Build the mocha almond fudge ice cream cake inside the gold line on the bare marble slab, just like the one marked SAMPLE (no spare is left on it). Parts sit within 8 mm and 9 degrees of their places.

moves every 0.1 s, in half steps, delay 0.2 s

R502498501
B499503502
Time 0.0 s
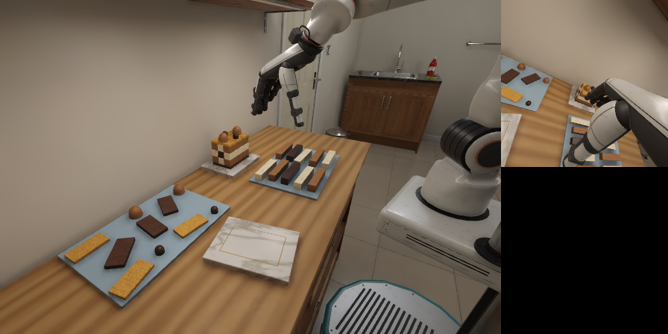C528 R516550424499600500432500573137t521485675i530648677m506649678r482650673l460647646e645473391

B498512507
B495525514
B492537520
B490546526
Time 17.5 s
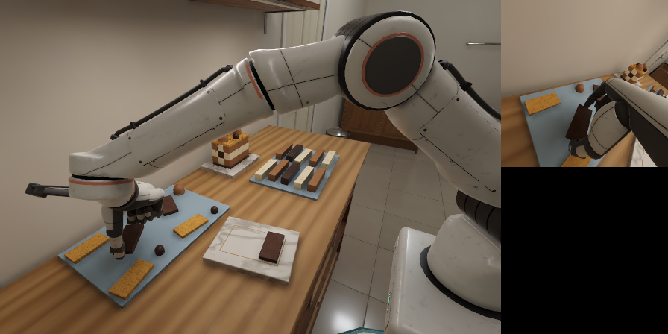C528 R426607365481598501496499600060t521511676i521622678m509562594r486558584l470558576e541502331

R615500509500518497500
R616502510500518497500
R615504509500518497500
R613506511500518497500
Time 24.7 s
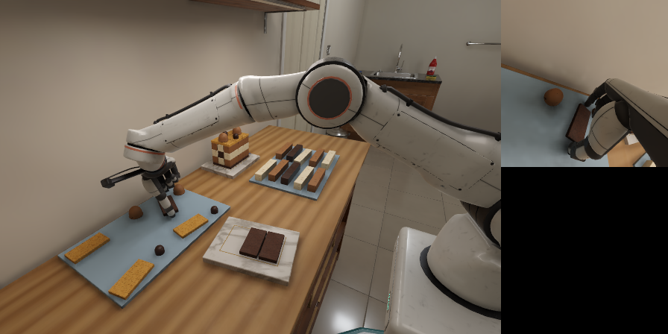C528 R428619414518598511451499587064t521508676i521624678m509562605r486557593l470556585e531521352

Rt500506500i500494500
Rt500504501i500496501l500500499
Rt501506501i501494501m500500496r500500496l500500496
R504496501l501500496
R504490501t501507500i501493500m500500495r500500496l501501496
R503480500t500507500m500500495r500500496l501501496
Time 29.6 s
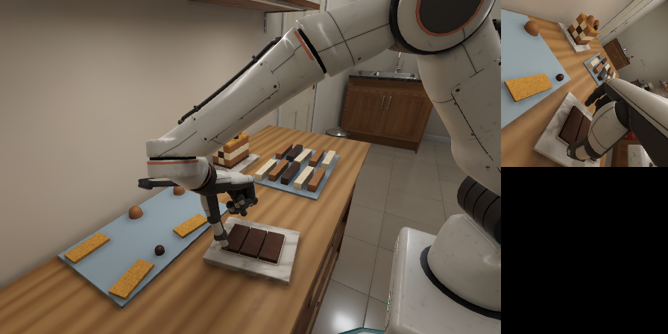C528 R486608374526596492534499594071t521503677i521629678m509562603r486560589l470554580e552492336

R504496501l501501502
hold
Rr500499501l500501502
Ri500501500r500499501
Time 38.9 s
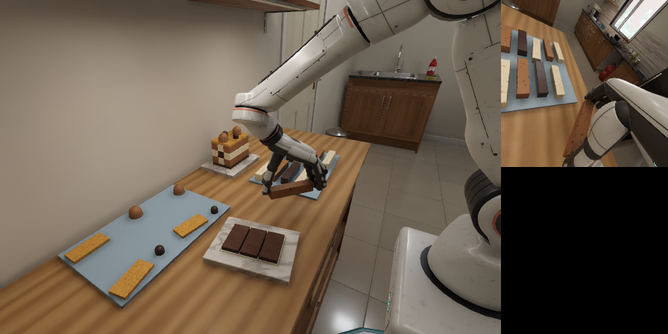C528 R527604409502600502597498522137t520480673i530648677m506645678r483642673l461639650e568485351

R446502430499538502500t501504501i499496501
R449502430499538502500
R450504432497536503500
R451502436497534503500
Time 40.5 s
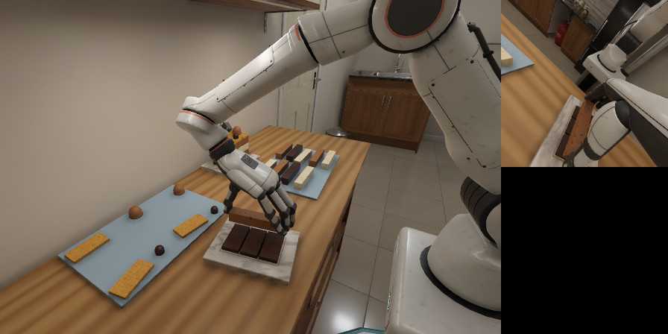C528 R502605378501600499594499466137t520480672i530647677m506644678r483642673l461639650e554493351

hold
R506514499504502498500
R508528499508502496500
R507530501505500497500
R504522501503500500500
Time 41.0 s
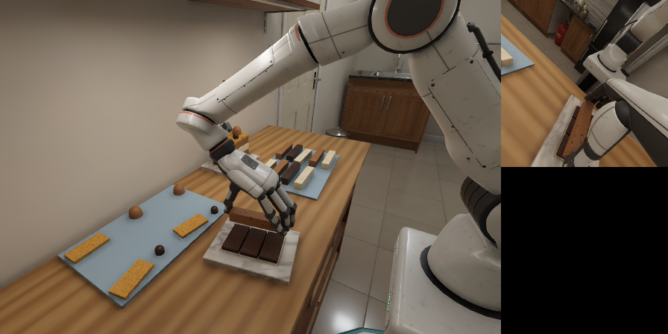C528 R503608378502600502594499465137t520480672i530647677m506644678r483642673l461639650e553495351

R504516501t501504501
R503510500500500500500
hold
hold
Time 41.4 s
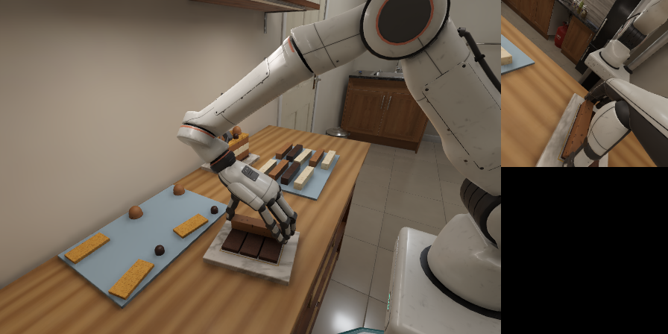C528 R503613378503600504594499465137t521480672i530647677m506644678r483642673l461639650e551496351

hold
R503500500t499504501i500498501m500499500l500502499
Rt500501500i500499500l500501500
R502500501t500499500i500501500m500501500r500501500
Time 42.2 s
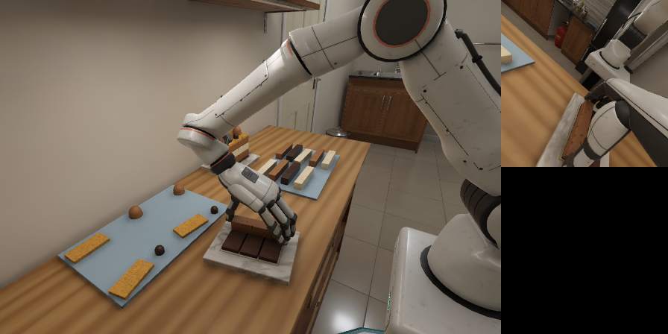C528 R503613378503600503594498465137t521477671i530647677m506645678r483643673l461640650e551496351

R503482500i500509495m500510495r500512496l500508495
R503470503t500499499i500508496r500511495l500510494
R508460509500496500500t500502502i500508496l499510494
R519460524500492500500t500504503i500508496m500502499
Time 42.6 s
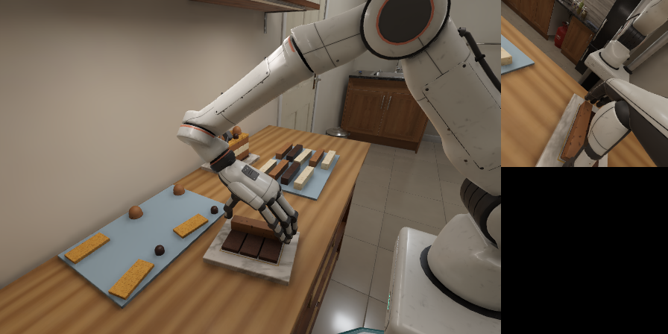C528 R503610378503600504594498465137t521473668i529650676m506653675r483653671l461647646e553495351

R532464542500486500500m500501500r500501500
R546476564500478500500i501508496
R559486580500472500500i501508496
R564494586498470499500i501508496
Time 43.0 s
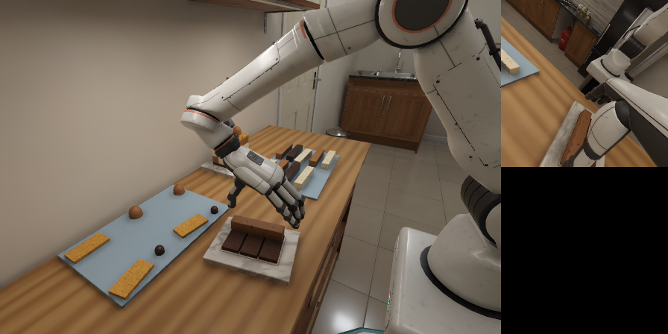C528 R508602385502600503596499473137t521476671i529652676m506657673r482657668l460655641e559490351

R564498586500470497500
R564502589501468498500i500507496
R564504589501468498500
R565506590501468498500
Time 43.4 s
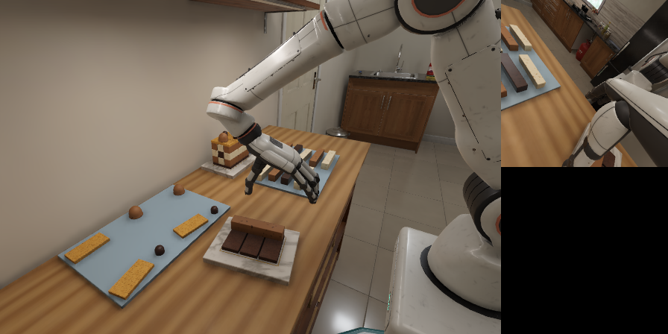C528 R522601404501600502600499496137t521477671i530654675m506657673r482658668l460655641e567486354

R564504589501470498500
R565504588501470498500
R562504588503470500500
R564506589503468500500
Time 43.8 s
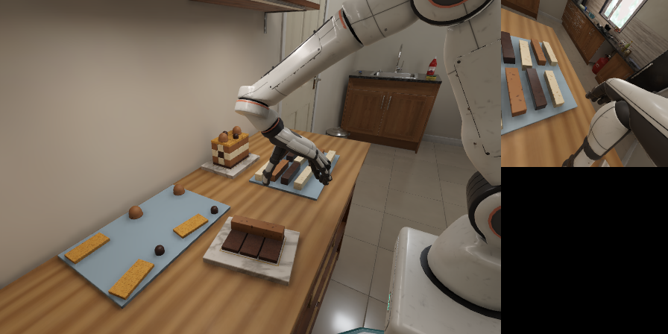C528 R536602424500600502598499520137t521477671i529654675m506657673r482658668l460655641e574484357

R564504589501468498500
R564504586501470498500
R564504589501470498500
R564504589503468500500
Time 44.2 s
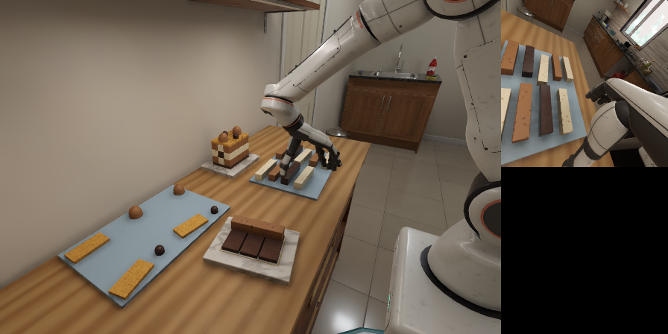C528 R549603443500600501590500544137t521477671i529654675m506657673r482658668l460655641e581483360

R562504588503470500500
R562506588503470500500
R561506587503470500500
R562508588503468500500
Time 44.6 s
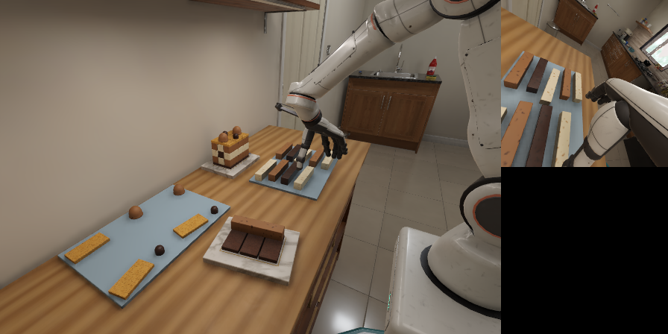C528 R563605463500600500577500564137t521477671i529654675m506657673r482658668l460655641e587483365

R561512587504470498500
R557516581504472498500
R549516569503476500500
R535512549504484501500
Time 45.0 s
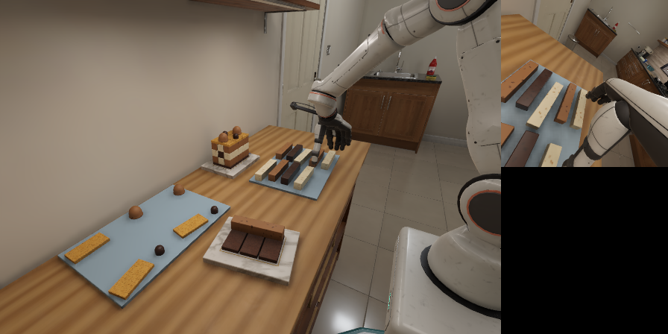C528 R577607482500600500559500580137t521477671i529654675m506657673r482658668l460655641e592486373

R523508532504490501500
R510504513
hold
hold
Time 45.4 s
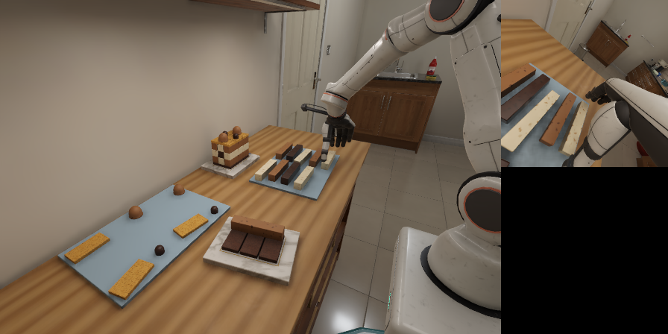C528 R584610492500600500550500587137t521477671i529654675m506657673r482658668l460655641e594488377

R500498497501500498500
hold
R498502499
R497518497502500501500
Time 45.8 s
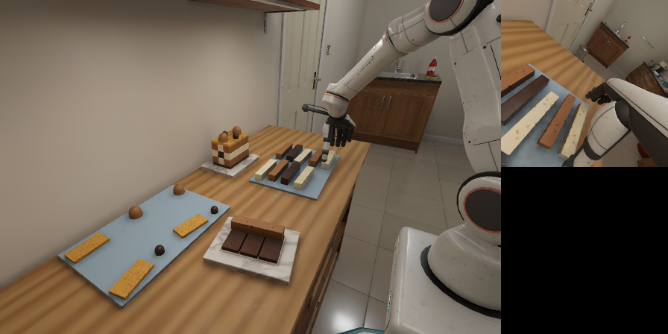C528 R584610492501600501550499587137t521477671i529654675m506657673r482658668l460655641e594488377

R495534496504500501500
R497536497
R500524503
R503510503
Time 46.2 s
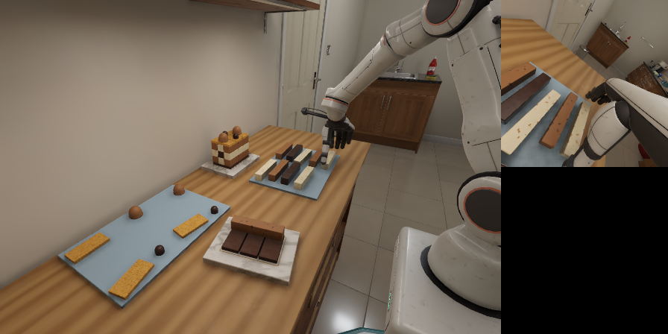C528 R583615492500600502550498587137t521477671i529654675m506657673r482658668l460655641e593490380

hold
hold
hold
hold
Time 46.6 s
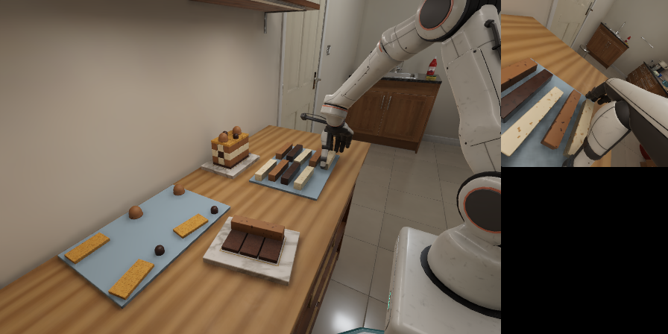C528 R584618493500600503550498587137t521477671i529654675m506657673r482658668l460655641e593491381

hold
R500498497
R498496496
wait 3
R503498500t500504503i500490504m500495503r500495503l501490506
R503498503
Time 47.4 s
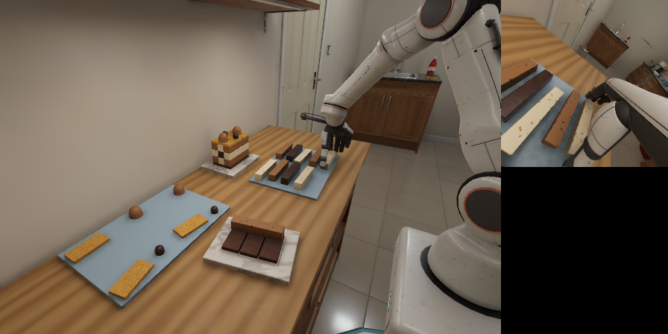C528 R583617493500600503550498587137t521477671i529654675m506657673r482658668l460655641e593490381

Rt500505503m500495503r500495503l500492505
Rt501502500i501502499m500495502r500495502l500499501
Rm500495501r500495501
Rm500495501r500495501l500499501
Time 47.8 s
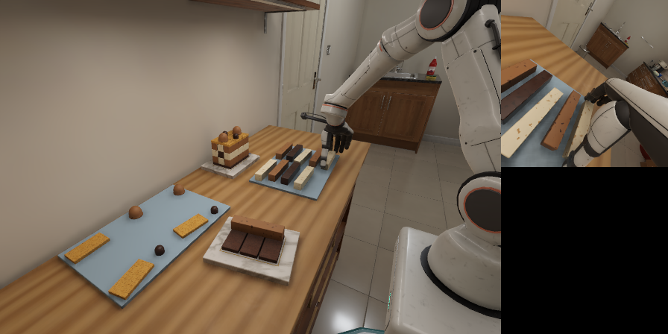C528 R584617493500600503550498587137t521477672i529646678m506651677r483652672l460645647e593491381

Rm500496501r500495500l500498501
Rt500501500m500494500r500494500l500497502
Rm500495500r500495500l500500501
Rm500495500r500494500
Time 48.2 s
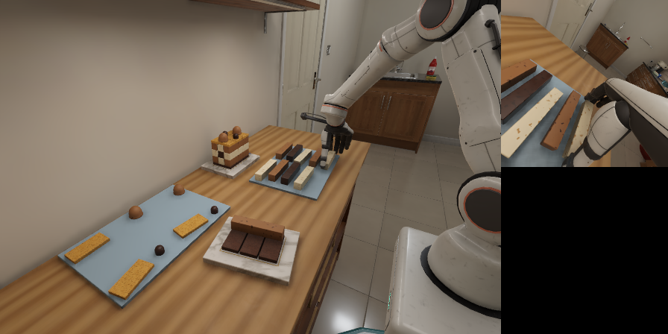C528 R584617493500600503550497587137t522478672i530647678m506645678r483644672l460644648e593491381

Ri500501500m500499500r500497500l500497501
Rt500506502i500499500l500497502
Rt500509503i500497501m500499500
Rm500498500
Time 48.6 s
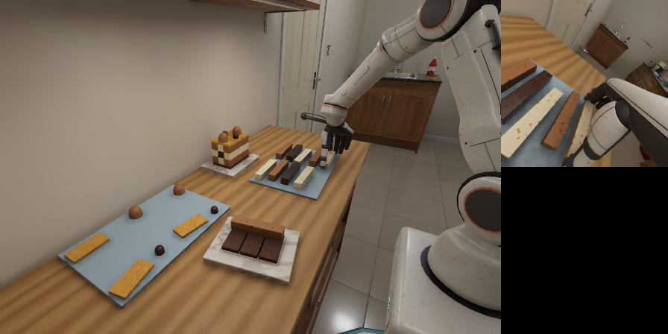C528 R584618493500600503550497587137t522478672i530646678m506643678r483640672l460641649e593491381

Ri500495502m500495501r500499500l500499501
Ri500493502m500494501
R501498498t499504501
R501492498
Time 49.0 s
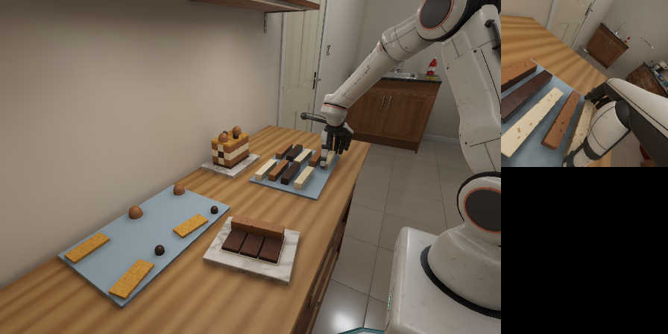C528 R584617493500600503550497587137t522481673i530647677m506644678r483639672l460639650e593491381

R500482497
R498466496500502500500
R495454491500504500500
R485450474500508500500
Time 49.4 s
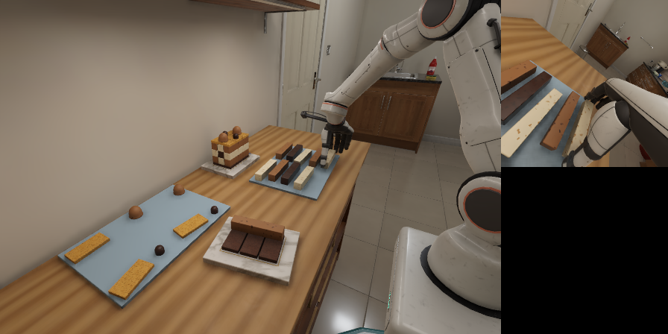C528 R584614493500600503550498586137t522480673i530646678m506644678r483639672l461638651e593489379

R473454454500512500500
R460466436498518499500
R448474418498526499500
R442484410498528499500
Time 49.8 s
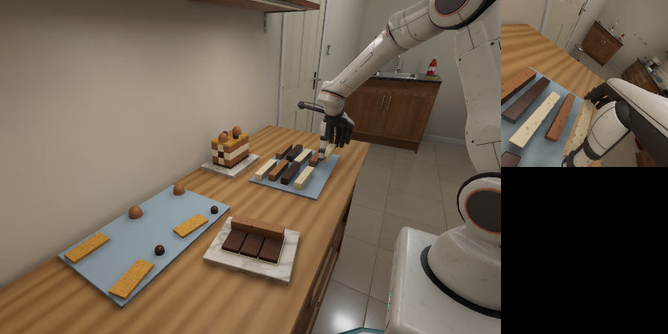C528 R578605484500600503558497581137t522480673i530646678m506644678r483639672l461638651e592485371

R442490410498528499500
R442494410497528500500
R440494409497528500500
R440494409497528500500
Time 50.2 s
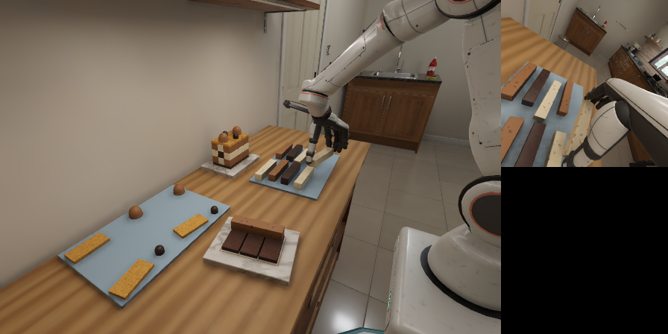C528 R565602465501600504575496566137t522480673i530646678m506644678r483639672l461638651e587482363

R442494408496528502500
R442494408496528502500
R442496410496528499500
R440496409496528499500t498504501
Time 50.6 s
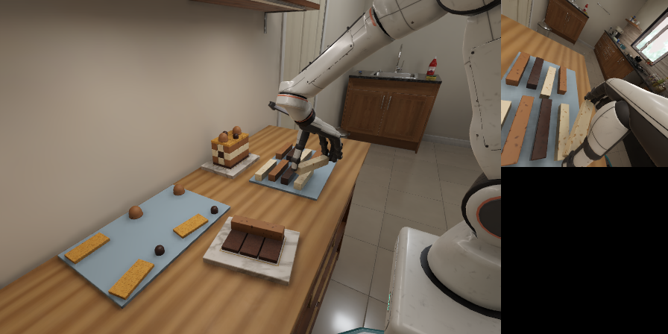C528 R551601445502600504587497549137t522480673i530646678m506644678r483639672l461638651e582481357

R440496409496528502500
R440494409497528503500
R440494409497528500500
R440494409497530500500
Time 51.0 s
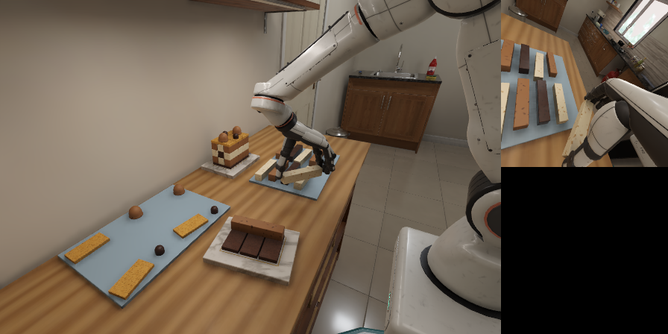C528 R538600426502600503596497529137t521480673i530646678m506644678r483639672l461638651e575483354

R442496410496530502500
R443496409496528502500
R443496409497528503500
R440496409499528502500
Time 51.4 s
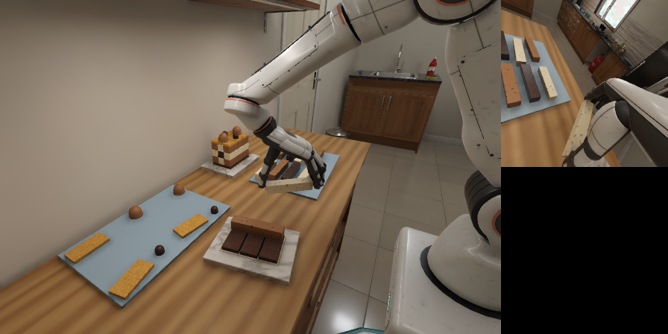C528 R524599406503600501600497507137t521480673i530646678m506644678r483639672l461638651e568485352

R442498410497528500500
R442504410497528503500
R443510412497528503500
R450516420497526503500
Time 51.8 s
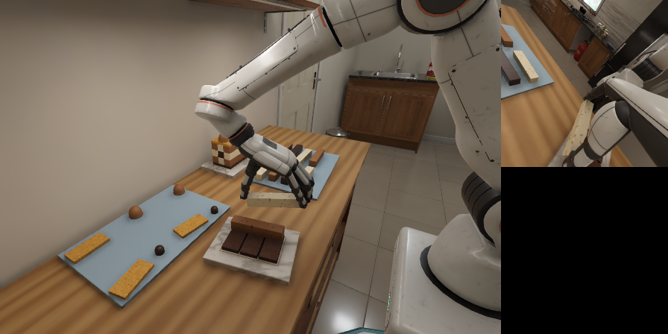C528 R511599386503600501599498485137t521480673i530646678m506644678r483639672l461638651e561488349

R455520429497524503500
R468516450497516503500
R481510469499510502500t500505501
R493504486
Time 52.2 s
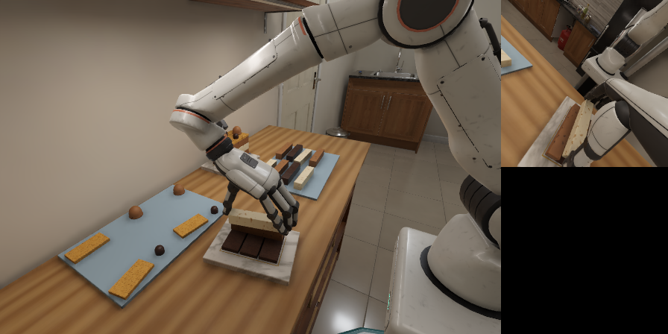C528 R501602371502600501595498469137t521480673i530646678m506644678r483639672l461638651e554493347

hold
hold
hold
R503498500499500502500
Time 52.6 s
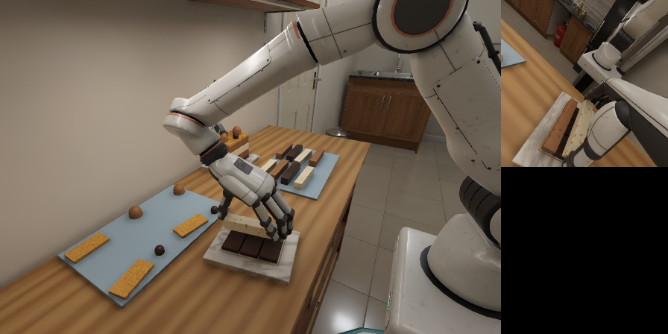C528 R499603369502600500594498466137t522480673i530646678m506644678r483639672l461638651e553493347

R503502500
R506518502
R509534505
R509536505501500498500
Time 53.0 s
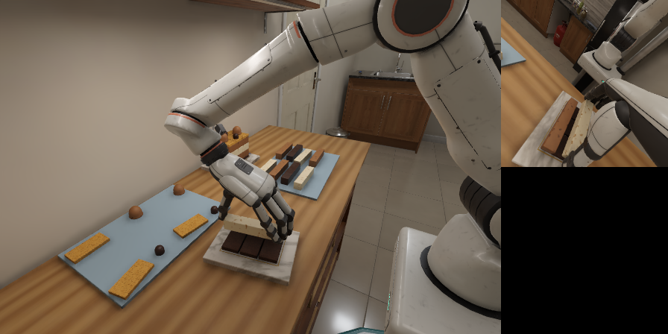C528 R500605369501600500594499466137t522480673i530646678m506644678r483639672l461638651e553493347

R506528505
R505518504
R505512504
hold
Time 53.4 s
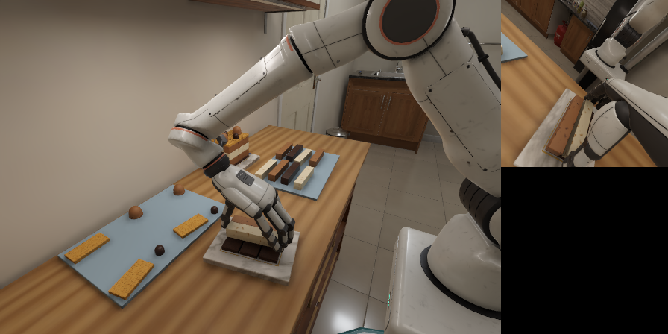C528 R501612370503600501594498466137t522480673i530646678m506644678r483639672l461638651e550496348

hold
R503500500
hold
Rt500503501i500495502m500496501l500501499
R503498500t500501500i500498500m500499500
Rt500499500i500501500m500501500r500501500l500501500
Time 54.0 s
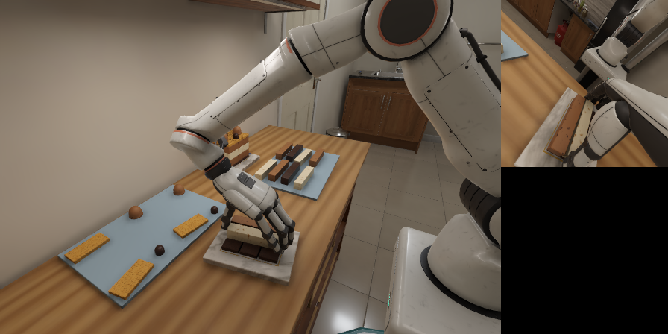C528 R501613370502600501594498466137t522480673i530646678m506644678r483639672l461637651e550496348

Rt500499499m500502500r500502500l499504498
R500498500t500499499i500503499m500503500r500503500l499505498
Rt500499499i500503499m500503500r500503500l500504498
R503496500t499494496i500511495m500507498r500507500l500505497
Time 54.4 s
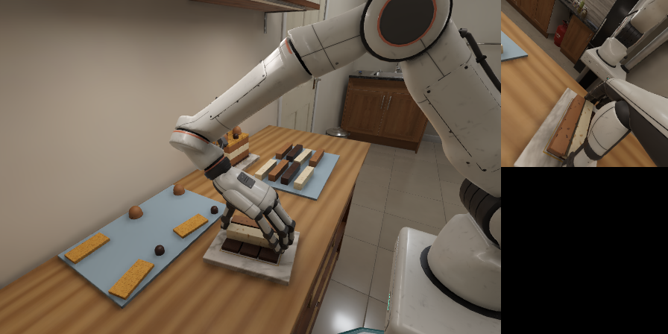C528 R501613370503600500594498466137t522477672i530647678m506646678r483640672l461638650e550496348

R503490500t500495496i500512493m500511495r500512498l500508495
R504482501t500498498i500508496m500509496r500515496l499514492
R505470504t500502501i500504497l499514492
R506460508500498500500t500504503i500500499
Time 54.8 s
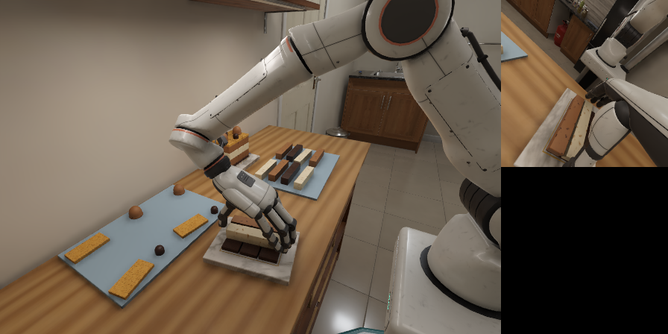C528 R501611370502600501594498466137t522472668i530657673m506656674r483653671l461644647e551495348

R514460524500492500500i500499500l500504497
R525466542498486499500
R537476565498480499500
R546484579500476500500l499503498
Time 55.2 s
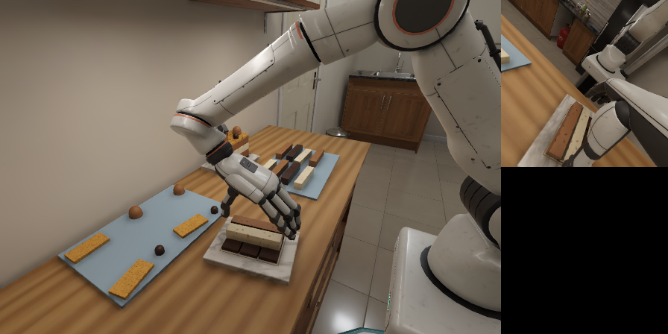C528 R504603375502600500596498472137t522476671i530657672m506657674r483658669l461652643e555492348

R553492590500474500500l499504497
R554496591501472498500
R553502593503470500500
R551504592503472500500
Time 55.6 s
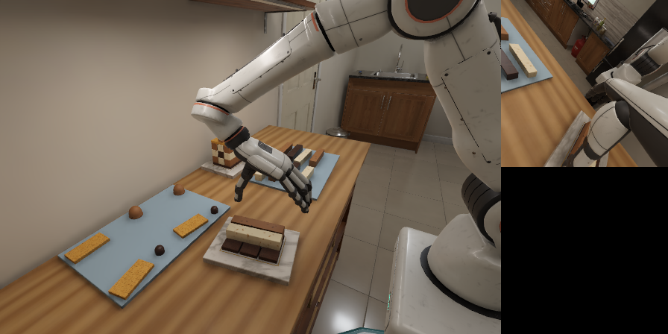C528 R514601394502600499600498492137t522477671i530656672m506657674r483658669l461652643e562489352

R554504591501472498500l499504497
R554504591501472498500
R551504592503472500500
R551504592503472500500
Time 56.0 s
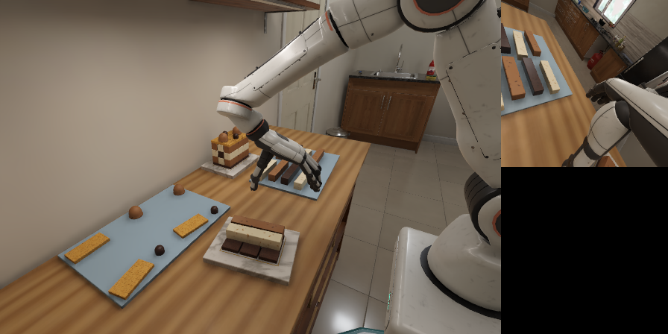C528 R525602415501600499599499514137t522477671i530656672m506657674r483658669l461651643e568486356

R553504590503472500500
R553504590503472500500
R553504593503470500500
R551506592503470500500
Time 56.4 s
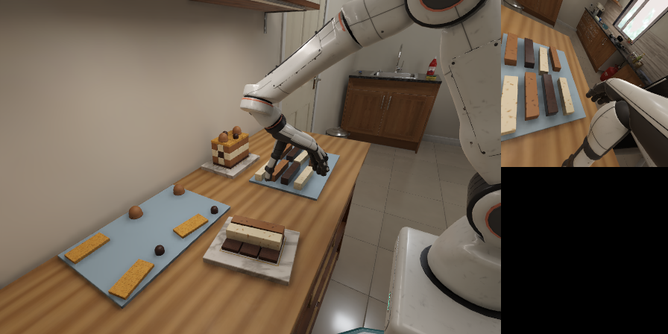C528 R537603435501600500594500535137t522477671i530656672m506657674r483658669l461651643e573485360

R553506590503472500500
R553504590503472500500
R553504593503472500500
R551504592503472500500
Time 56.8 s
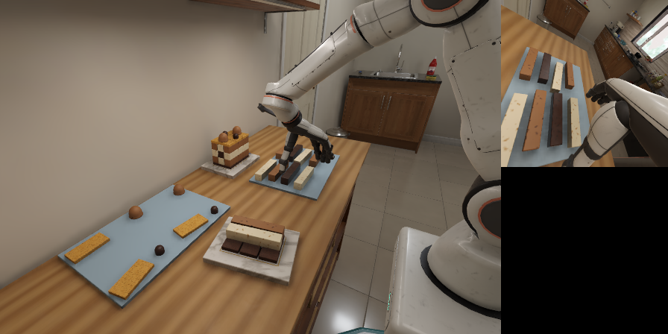C528 R548604455501600499583500555137t522477671i530656672m506657674r483658669l461651643e578485364

R550504590504472501500
R551506592504472501500
R553508593504472501500
R550512590503472500500
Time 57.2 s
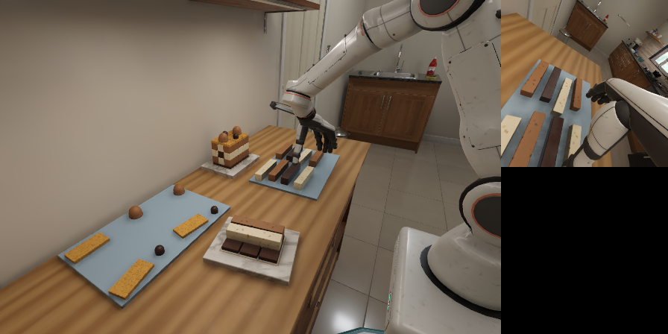C528 R559605476501600499569500572137t522477671i530656672m506657674r483658669l461651643e583487371

R545512581503474500500
R539514572504478501500
R529512553504486501500
R519508531504492501500
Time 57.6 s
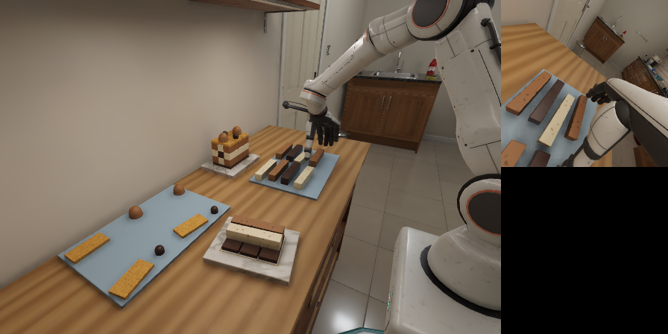C528 R570608494501600499553500585137t522477671i530656672m506657674r483658669l461651643e588491380

R507502514504496501500
hold
hold
hold
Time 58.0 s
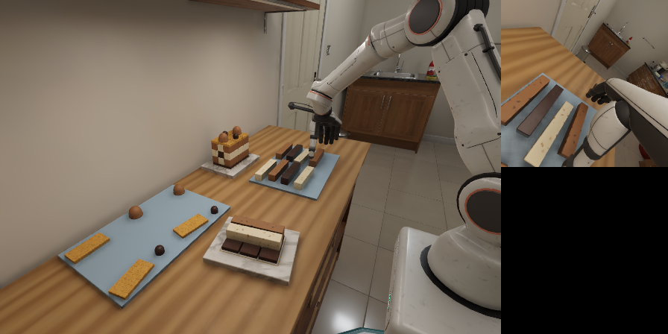C528 R572609499500600501550499587137t522477671i530656672m506657674r483658669l461651643e589493382

R501520498503498500500
R502538501
R505540504503500500500
R505528507
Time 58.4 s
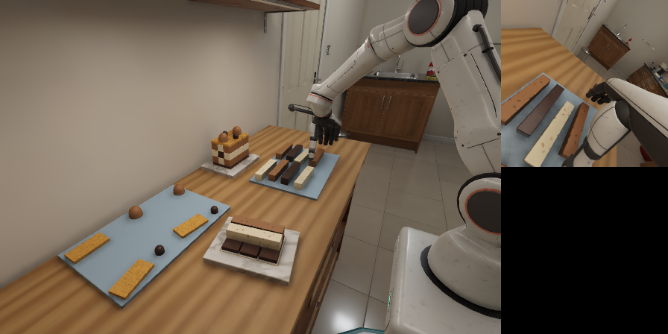C528 R572614499500600502549498587137t522477671i530656672m506657674r483658669l461651643e588494384

R503514503
hold
hold
hold
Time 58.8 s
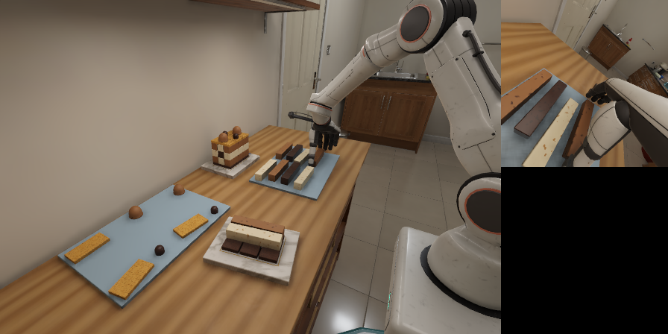C528 R573618500501600503549497587137t522476671i530656672m506657674r483658669l461651643e588496386

hold
Rt500505503i500495503m500495503r500494503l499492505
hold
Rt500505503i500495503m500494503r500494503
Rt500499499i500494503m500494502r500495502l500496502
Rm500495501r500495501l500496502
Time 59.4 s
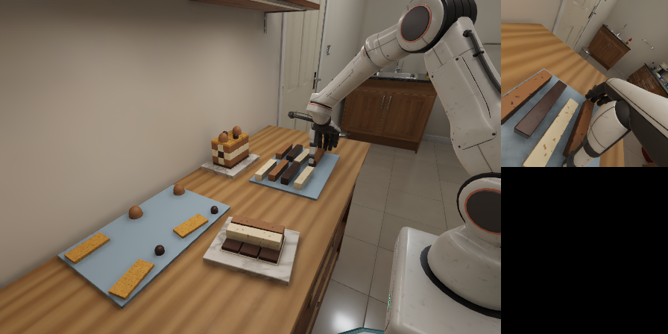C528 R573618500501600503549497587137t521480673i530652675m506652677r483652671l460643648e588496386

Ri500499500m500495501r500495501l500496502
Rm500494500r500494500l500495502
Rr499495500l500495502
Rm500495500r499495500l500495502
